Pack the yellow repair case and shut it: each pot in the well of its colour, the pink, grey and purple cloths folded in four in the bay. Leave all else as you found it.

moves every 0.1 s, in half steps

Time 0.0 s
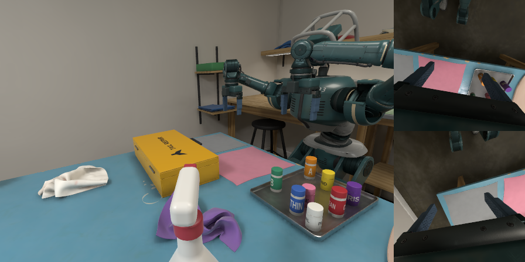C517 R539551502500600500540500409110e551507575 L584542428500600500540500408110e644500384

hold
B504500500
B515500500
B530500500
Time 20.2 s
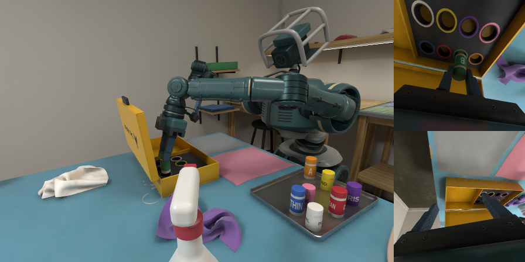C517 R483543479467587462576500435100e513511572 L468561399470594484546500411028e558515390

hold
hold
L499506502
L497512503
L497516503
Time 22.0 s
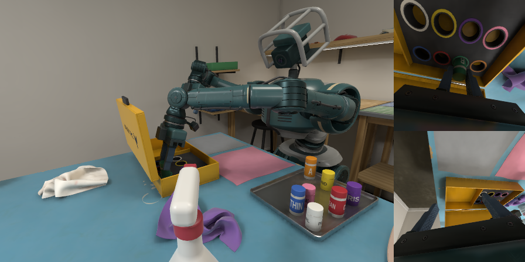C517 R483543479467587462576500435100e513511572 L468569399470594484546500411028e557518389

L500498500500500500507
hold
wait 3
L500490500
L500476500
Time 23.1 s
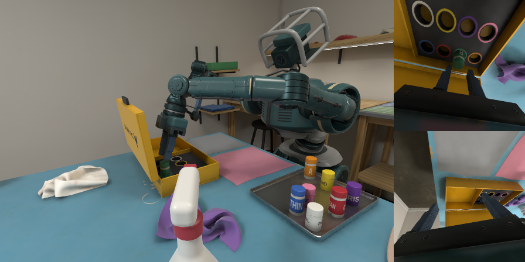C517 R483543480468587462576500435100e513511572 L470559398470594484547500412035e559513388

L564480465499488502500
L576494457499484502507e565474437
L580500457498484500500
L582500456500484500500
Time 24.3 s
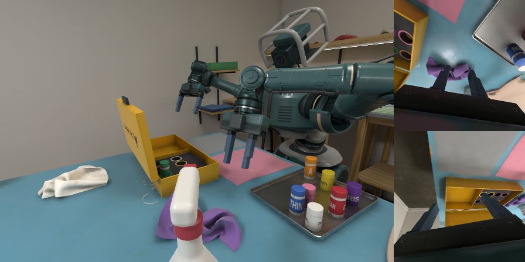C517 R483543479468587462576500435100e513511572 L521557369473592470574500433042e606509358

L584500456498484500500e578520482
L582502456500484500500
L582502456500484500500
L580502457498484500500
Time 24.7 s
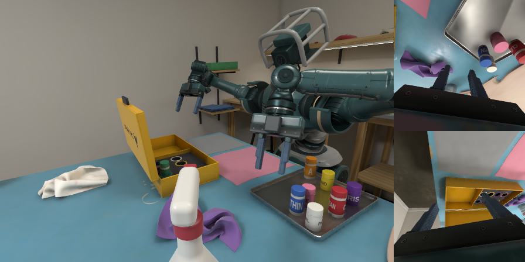C517 R483543479468587462576500435100e513511572 L538557360476591467581500442042e623516354

L567510464498486500500
L551520474498488500500
L531534484
L513542493
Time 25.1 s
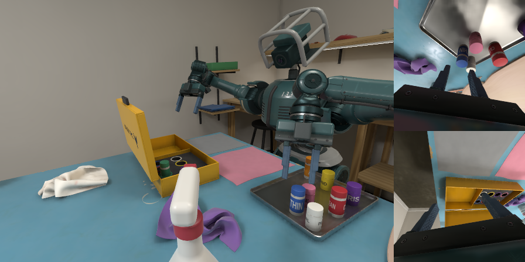C517 R483543479468587462576500435100e513511572 L550561353478591464586501448042e634523353

L503542497
L500534500
L500524500
L500514500
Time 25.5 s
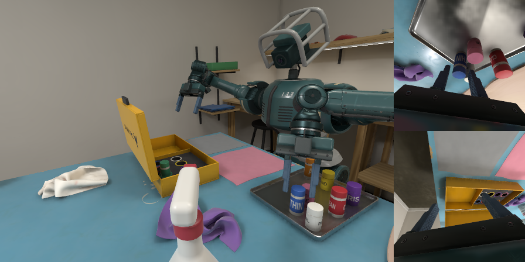C517 R483543479467587462576500435100e513511572 L550568353478591464586500448042e635526353

L500508500
hold
hold
L500500500500500500494
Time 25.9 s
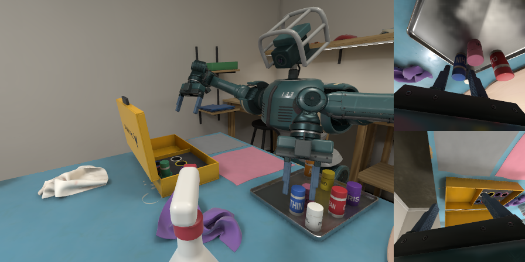C517 R483543479467587462576500435100e513511572 L550569353478591464586500448042e635526353

hold
L500500500500500500494
L500500500500500500494
L500500500500500500494
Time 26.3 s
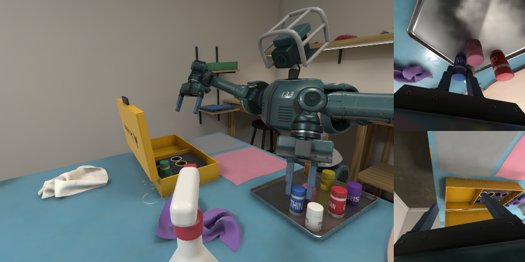C517 R483543479467587462576500435100e513511572 L550569353478591464586500449030e635526353

L500500500500500500494
hold
hold
L500500500500500500494
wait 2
L500488500
L500476500
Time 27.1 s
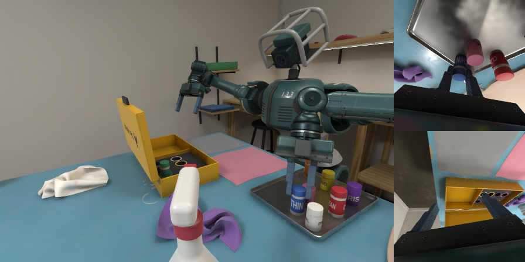C517 R483543479467587462576500435100e513511572 L550568353478591464586500448028e635526353

L500460500
L500446500
L499432502e491470504
L491426506
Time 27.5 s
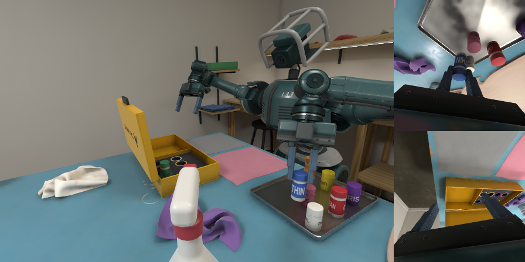C517 R483543479467587462576500435100e513511572 L550557353478591464586500448028e634522353

L475440516500504500500
L455462529500508500500
L438482541500510500500
L427494550500512500500
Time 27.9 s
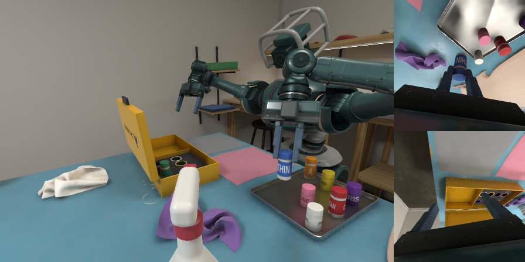C517 R483543479467587462576500435100e513511572 L542548359477591465583500444028e624514355

L424500553500514500500
L422500551500514502500e430464518
L422500553500514502500
L424500553500514502500
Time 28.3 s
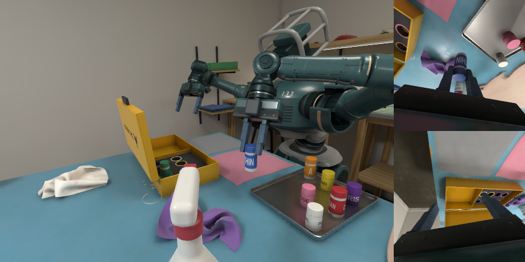C517 R483543479467587462576500435100e513511572 L525548371473591467577500437028e609506358

L422500553500514500500
L424500551500512500500
L422500553500512502500
L424500553500514502500
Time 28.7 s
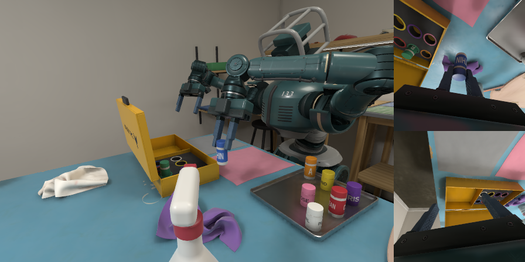C517 R483543479467587462576500435100e513511572 L509548382471591470571500430028e592503365

L424500553500514500500e434490542
L422500553500514500500
L424500553499512502500
L424502553500514502500
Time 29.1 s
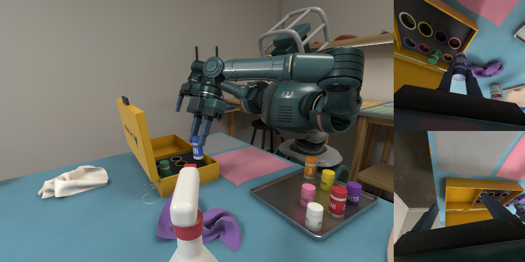C517 R483543480467587462576500435100e513511572 L494549393469591473565500424028e578502375

L424500553500514500500
L426500552500512500500
L426500552499512502500
L424500551499514502500
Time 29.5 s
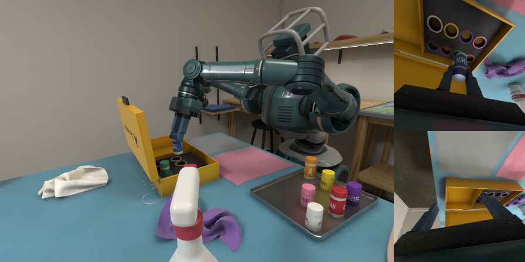C517 R483543479467587462576500435100e513511572 L476549406466591477556500417028e564505388

L424500551500514502500
L426504550500514500500
L438512543500512500500
L452522534499508502500
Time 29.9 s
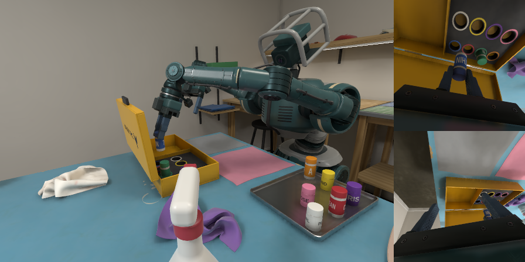C517 R483543480467587462576500435100e513511572 L461550417464591480547500412028e552511406

L471534517499504502500
L487542507
L496540501
L500534500
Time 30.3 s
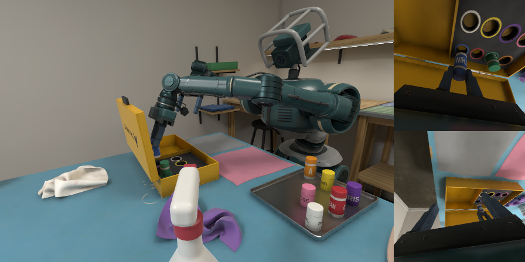C517 R483543479467587462576500435100e513511572 L457558419462591481546500411028e550516409

L500524500
L500516500
L500508500
hold
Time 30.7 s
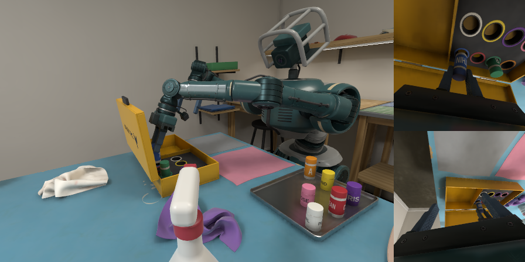C517 R483543479467587462576500435100e513511572 L457562419462591481546500411028e549517408

hold
hold
L500504498
L500510498
L500514500
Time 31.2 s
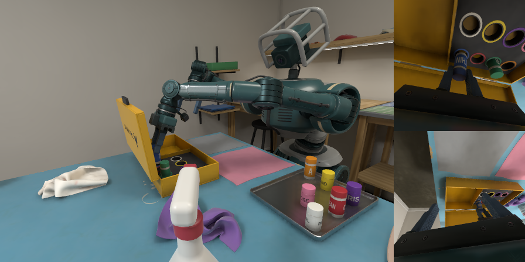C517 R483543479467587462576500435100e513511572 L457563419462591481546500411028e549518407

L500512500
L500510500
L500512500
L500516500
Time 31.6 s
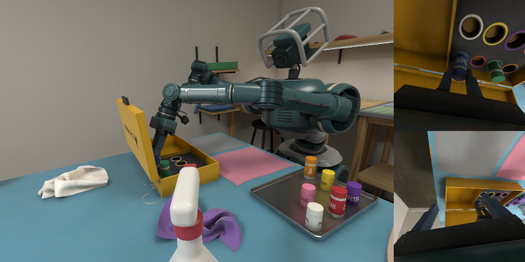C517 R483543479467587462576500435100e513511572 L457566419463591481546500411028e549519407

L500516500
L500514500
L500510500
hold
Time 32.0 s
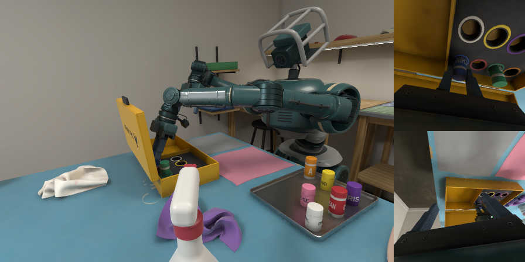C517 R483543479467587462576500435100e513511572 L457569419462591481546500411028e549520406

hold
L500500502
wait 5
L502500501
hold
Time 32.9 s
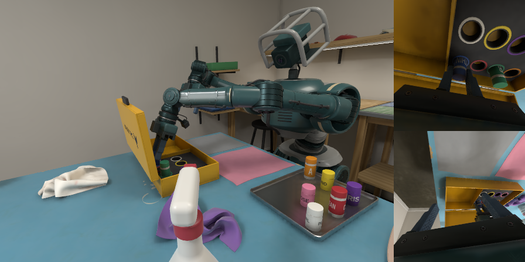C517 R483543479467587462576500435100e513511572 L457569420463591481546500411028e549520406

hold
L500498498
L500500498500500500510
L500500500500500500507
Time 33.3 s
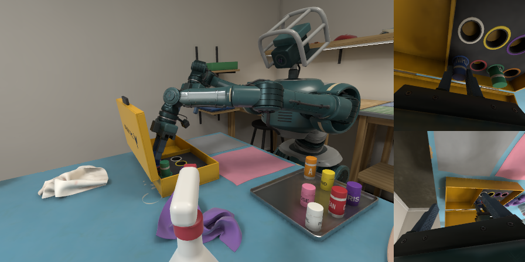C517 R483543479467587462576500435100e513511572 L457569419462591481546500411033e549520406

hold
hold
hold
hold
L500490500
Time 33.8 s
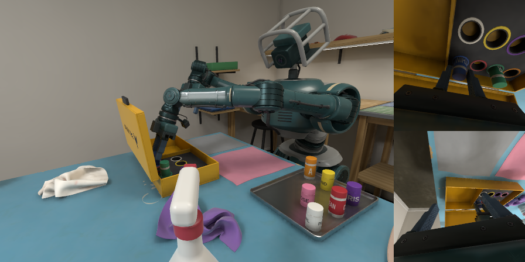C517 R483543479467587462576500435100e513511572 L457569419463591481546500411035e549520406

L500476500
L502460500
L506454499
L522456487
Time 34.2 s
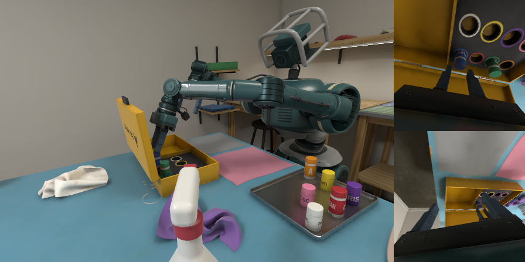C517 R483543480467587462576500435100e513511572 L458560419462591481546500411035e550517407

L539466474
L559480464502498500500e545462428
L574492456501496498509
L581500452
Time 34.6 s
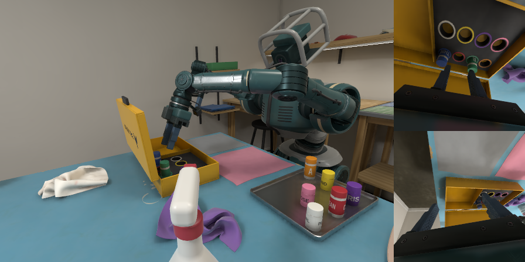C517 R483543479468587462576500435100e513511572 L472557411463591480547500412044e559509392

L579502453501498498500
L579502453
L579500453501498498500
L579500453501496498500
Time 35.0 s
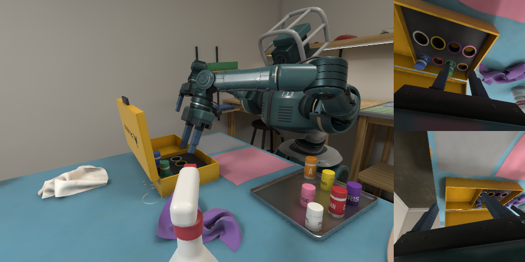C517 R483543479468587462576500435100e513511572 L487557402464591481548500412044e573507377

L581502452501496496500
L581502452
L581502452501498498500
L581500452501496498500
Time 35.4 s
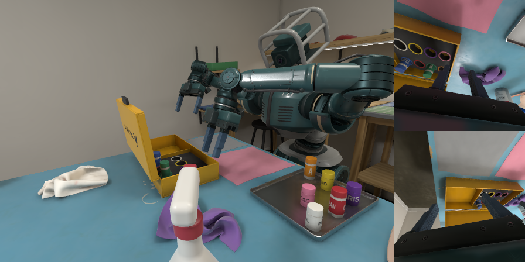C517 R483543479468587462576500435100e513511572 L506557390466592481550501413044e589507365

L579500453e578506465
L579500453501498496500
L579502453
L581502452501496498500
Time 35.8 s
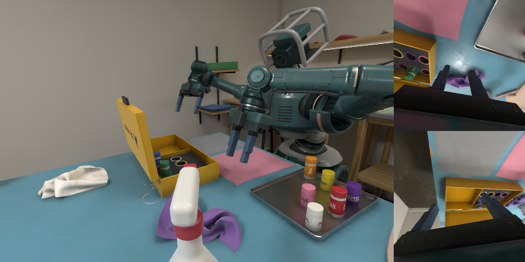C517 R483543479468587462576500435100e513511572 L523557380467593481551500414044e606511357

L581502452501496498500
L579500453501498498500
L579500453501498498500
L581500452501496496500
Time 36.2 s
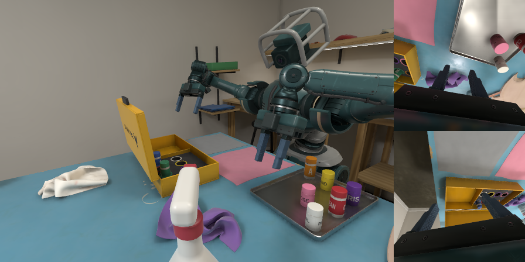C517 R483543479468587462576500435100e513511572 L540557369469593481553501415044e625519353

L581500452
L581502452501498498500
L582502454501498498500
L581500452501496498500
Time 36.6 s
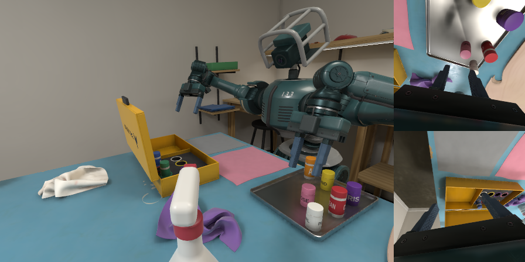C517 R483543479468587462576500435100e513511572 L557557359470594481554501416044e642530354

L578502455
L567510462499498496500
L551520472499498496500
L531532482
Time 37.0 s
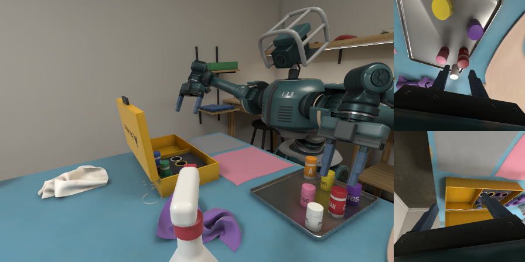C517 R483543479468587462576500435100e513511572 L570560351471594481556500417044e653540358

L514540491
L505540497e514522509
L500534500e507518504
L500524500
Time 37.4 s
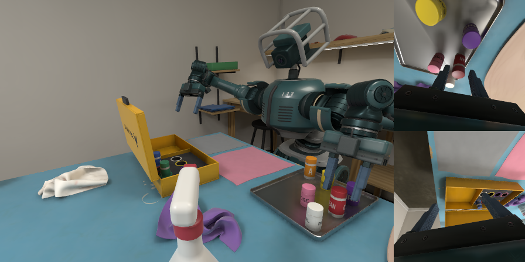C517 R483543479468587462576500435100e513511572 L571568350472594481556500417044e657544359

L500516500
L500506500
hold
hold
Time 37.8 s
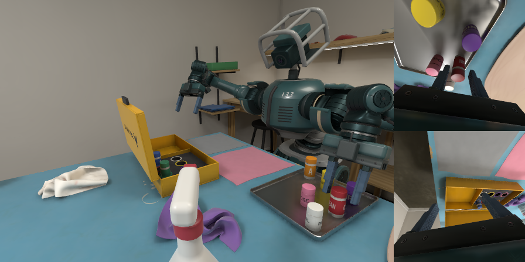C517 R483543479467587462576500435100e513511572 L571569350472594481556500417044e657545360

L500500500500500500494
hold
L500500500500500500494
hold
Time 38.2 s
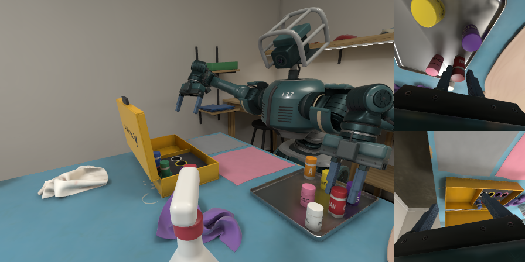C517 R483543479467587462576500435100e513511572 L571569350472594481556500417033e657545360

L500500500500500500494
hold
L500500500500500500494
hold
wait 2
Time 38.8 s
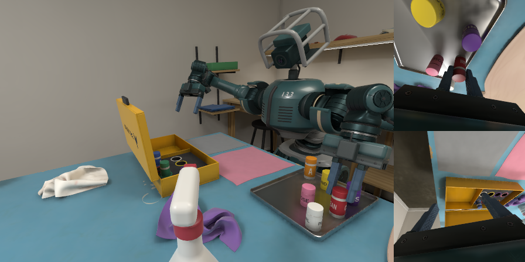C517 R483543479467587462576500435100e513511572 L571569350472594481556500417028e657545360

L500488500
L500476500
L498460500
L498448500
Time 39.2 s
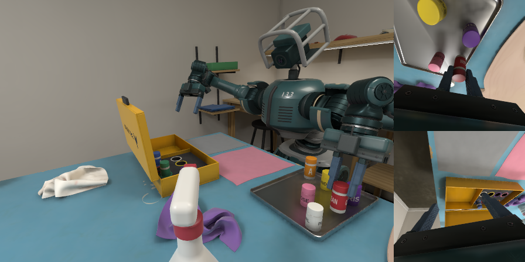C517 R483543479467587462576500435100e513512572 L571564350472594481556500417028e656543359

L496434501
L491428504
L473442515
L451464526
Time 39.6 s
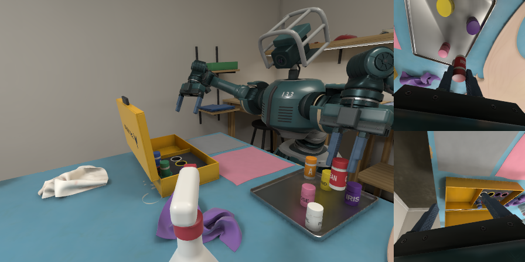C517 R483543479467587462576500435100e513511572 L569551352472594481556500417028e650536356

L432482534500502500500
L421494539500504502500e442444489
L419500542e441442493
L419500542500502502500
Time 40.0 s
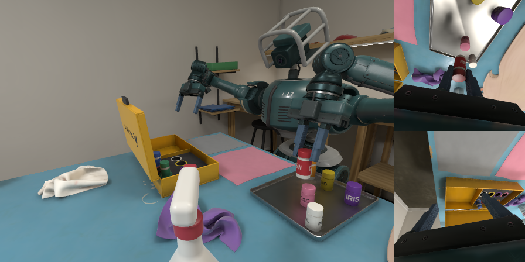C517 R483543479467587462576500435100e513511572 L555549359472594481555500416028e637524354

L418502544500504500500
L418502544
L419500542500502502500
L419498542500502502500
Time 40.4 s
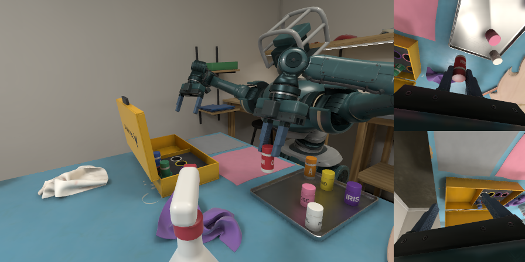C517 R483543479467587462576500435100e513511572 L536549370472594482553500415028e620514354

L417500542500504502500
L417500542e423470522
L417500542e422470528
L420500543498504500500e421474533
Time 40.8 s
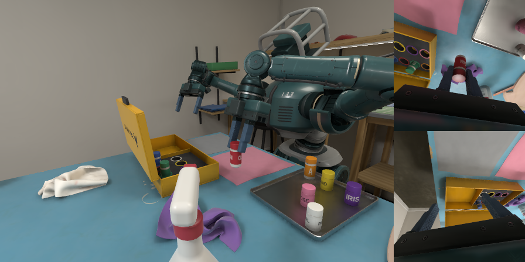C517 R483543479467587462576500435100e513511572 L518549379471594483552500414028e603507360

L420500543
L419500542500502502500
L419500542500502502500
L421500541500504502500
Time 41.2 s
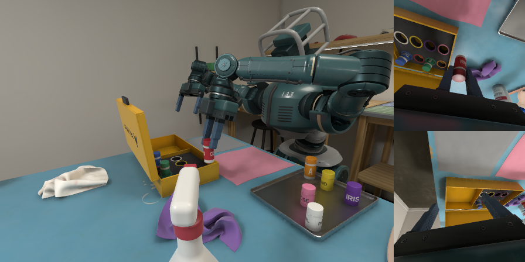C517 R483543479467587462576500435100e513511572 L501549389471594483550500413028e586505368

L420500543
L419500542500502500500
L419502542500502500500
L419502542498504500500
